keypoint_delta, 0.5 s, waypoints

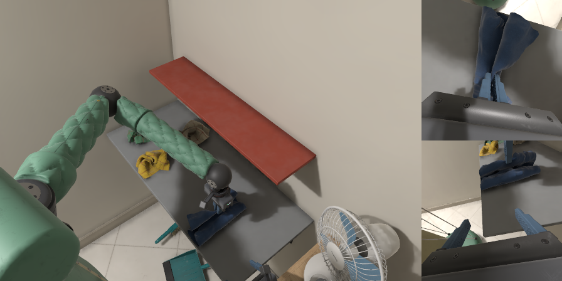R 102 1090 427, -53 53 66, 78 0 62, 99. L 29 1082 671, 0 100 0, -62 0 78, 7. Base. Camera 1164, 0 72 69, 100 0 0

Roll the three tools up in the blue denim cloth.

R500500500 L531511462460483548453496557 B500500500
